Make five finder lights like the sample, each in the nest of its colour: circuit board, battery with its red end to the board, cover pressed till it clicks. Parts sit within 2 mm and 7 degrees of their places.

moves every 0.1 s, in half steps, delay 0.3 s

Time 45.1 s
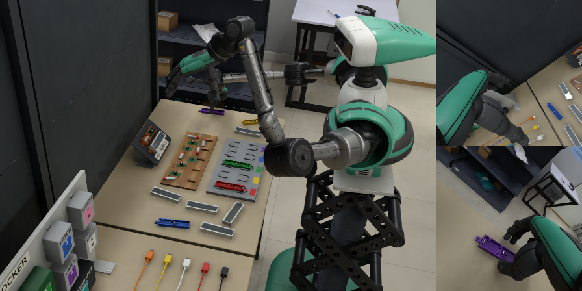C534 R513762707500600503513497599039t515520624i524574625m507574626r490540566l478539560e595713694 L497646528499600500597501475096t515512623i521394624m504394625r487393622l472396602e556668492

R500508500t500511500i499487500m500488500
Rt500504500i499494500m500498500
Rt501504499i499499499
Rt501509497i499498498m499497498r500501498l501500498
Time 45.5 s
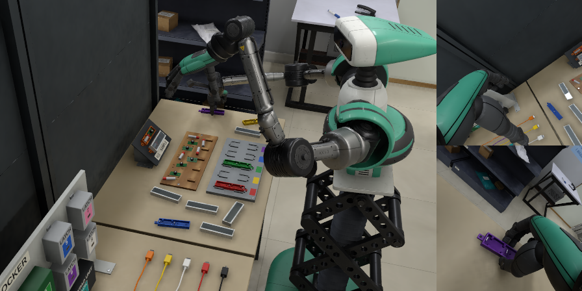C534 R513765707500600503513497599023t515527625i524565626m507565626r490540566l478539560e595713694 L498646527499600500597501475096t515512623i521394624m504394625r487393622l472396602e556668492

Rt502513496i499495497m499495497r500500497
Ri499494498l501500497
Ri499493499m500493498r500500497
Rt501512497r500500497l501500497
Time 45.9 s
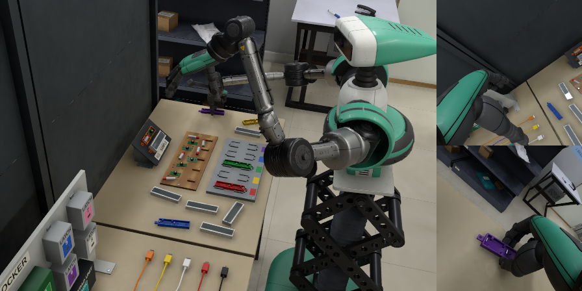C534 R513765707500600503513497599023t515528625i524565626m506565626r490540565l479539559e594713694 L498646527499600500597501475096t515512623i521394624m504394625r487393622l472396602e556668492

Rm500494498
Rr500500497l500500498
Rl500500498
R500494500
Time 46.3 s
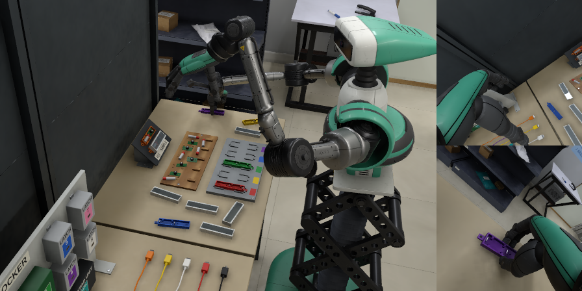C534 R513765707500600503513497599022t515528624i524564626m506564625r490540560l479539555e594713694 L498646527499600500597501475096t515512623i521394624m504394625r487393622l472396602e556668492

R501486497500498500500r500501498l500501498
R505480491500488500500
R509482482500476500500
R514488473500464500500r500501499l500501499
R517492467500454500500
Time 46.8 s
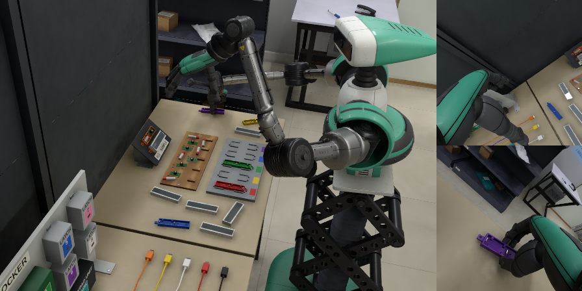C534 R513763707500600503512497599022t515528624i524564626m506564625r490540558l479540553e595712694 L497646528499600500597501475096t515512623i521394624m504394625r487393622l472396602e556668492

R521494461498446501500
R523496455498440501500r499501499l500501499
R522496454499438498500
R523496453499436498500e550480533
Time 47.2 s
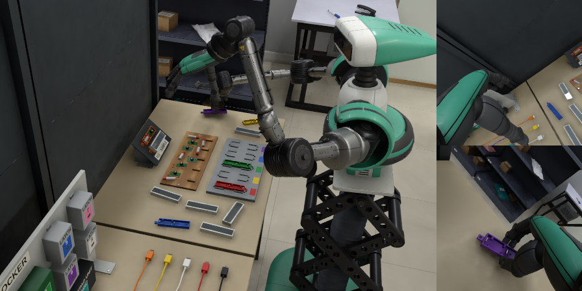C534 R516761701499600503485497599022t515528624i524564626m506564625r490541557l478541552e601712699 L497646528499600500597501475096t515512623i521394624m504394625r487393622l472396602e556668492

R523496455498436501500
R523494455498438501500
R524496454500438500500
R523494455500438500500
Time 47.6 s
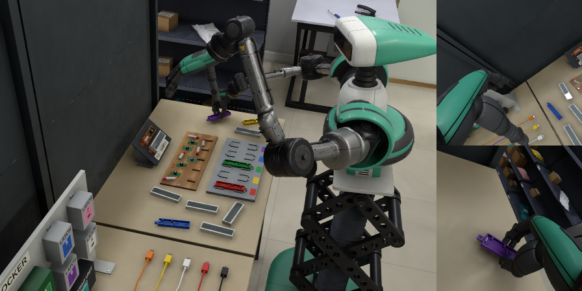C534 R520760692498600502443497582022t515528624i524564626m506564625r490542556l478542551e612710706 L497646528499600500597501475096t515512623i521394624m504394625r487393622l472396602e556668492

R523496455498438501500
R523496455497438499500
R523496455497436499500
R523494455498436501500
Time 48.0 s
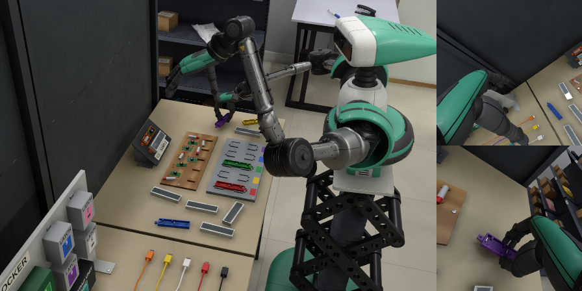C534 R524759682497600502414496550022t515528624i524564626m506564625r490542556l478542551e621706711 L498646528499600500597501475096t515512623i521394624m504394625r487393622l472396602e556668492

R523494455498438501500
R522496454500438500500
R520496454500436500500
R521496456500436500500e502484504
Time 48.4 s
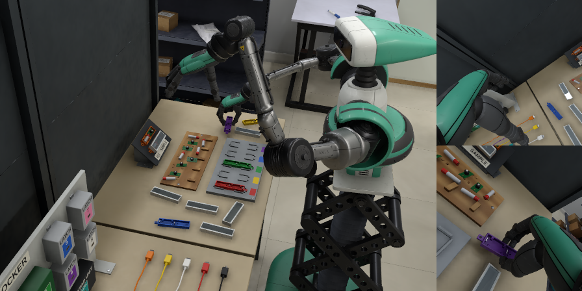C534 R529758673496600500400496507022t515528624i524564626m506564625r490542556l478542551e628702714 L497646528499600500597501475096t515512623i521394624m504394625r487393622l472396602e556668492

R522494458498438501500
R521494456497438499500t500512497i500493498r500501499
R523496455499436498500
R520496454500436500500
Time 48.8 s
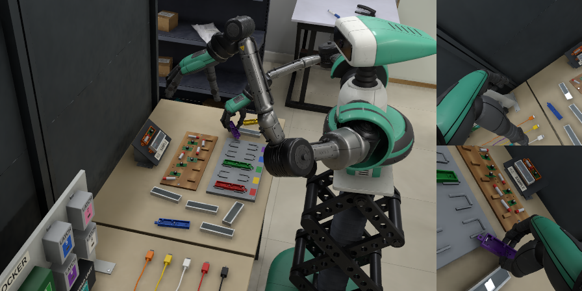C534 R533757664496600499407496464022t515528624i524564626m506564625r490542556l478542551e630699715 L497646528499600500597501475096t515512623i521394624m504394625r487393622l472396602e556668492

R520494454500436500500
R521494456500436500500
R520496459500442500500
R518500464500450500500
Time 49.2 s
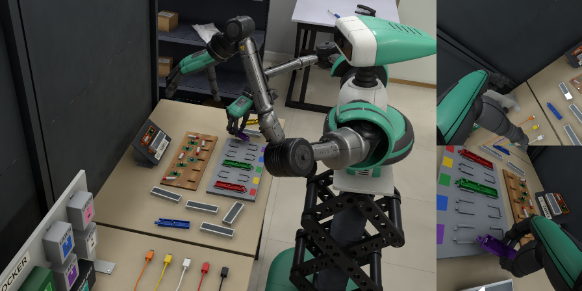C534 R538756653497600497436496424022t514528624i525564626m506564625r490543556l478542551e626700714 L497646528499600500597501475096t515512623i521394624m504394625r487393622l472396602e556668492

R514502471500458500500
R511506477500466500500
R508510485500478500500
R505514491500490500500
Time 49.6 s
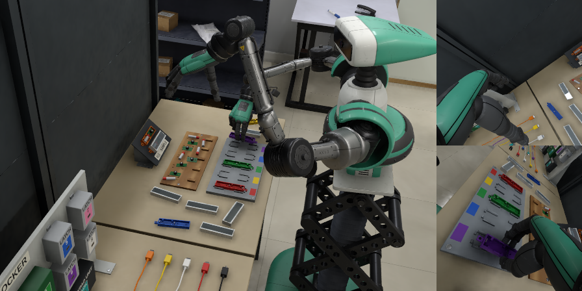C534 R541756646498600497467497406022t514528624i525564626m506564625r490543555l478542551e620703712 L497646528499600500597501475096t515512623i521394624m504394625r487393622l472396602e556668492

hold
hold
hold
R502502499499504498500
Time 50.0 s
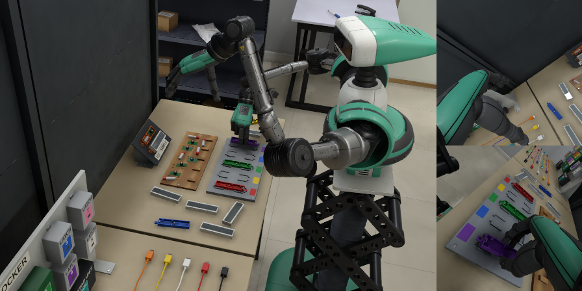C534 R542758643498600497477497403022t514528624i525564626m506564625r490543555l478542551e618705710 L497646528499600500597501475096t515512623i521394624m504394625r487393622l472396602e556668492

R501504497498508496500t502512497
R501506497
R501506497499506498500
R500508500
R500510500
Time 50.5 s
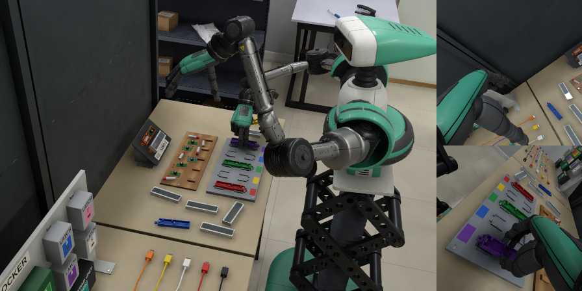C534 R543759643500600496474496404022t514528624i525564626m506564625r490543555l478542551e618706710 L497646528499600500597501475096t515512623i521394624m504394625r487393622l472396602e556668492

R500510500
R502508499t502509498i499495499m500496499
Rt501503500i500498500m500498500
Rt500499500i500501500m500501500
